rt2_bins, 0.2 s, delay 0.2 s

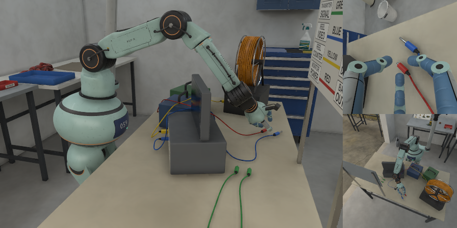R 704 98 50, 49 57 -66, -42 -51 -75, 32, tips 0 -24 147, 21 12 147, -21 12 147. Base. Camera 601 -1062 493, -25 91 -34, 96 27 0

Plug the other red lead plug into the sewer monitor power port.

0 121 128 128 127 127 129 196 128 128 128 128 128 128 128 128 128 128 128 128
